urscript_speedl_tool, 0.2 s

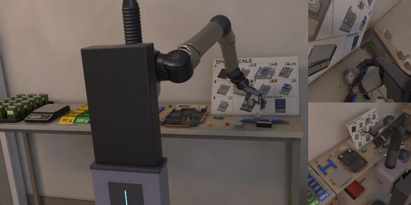R 440 490 1644, 0 100 0, 97 0 -25, 49, tips 13 8 105, 20 69 106, 5 70 105, -8 34 55. Base. Camera 550, -2 25 97, 100 8 0

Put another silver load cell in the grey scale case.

speedl(in_tool([-0.002, 0.012, 0.025, 0.00, 0.00, 0.07]), a=5)
rq_move(99)
set_thumb([0.000, 0.000, 0.000])
set_index([0.000, 0.000, 0.000])
set_middle([0.000, 0.000, 0.000])
set_ring([0.000, 0.000, 0.000])
set_base([0.000, 0.000, 0.00])
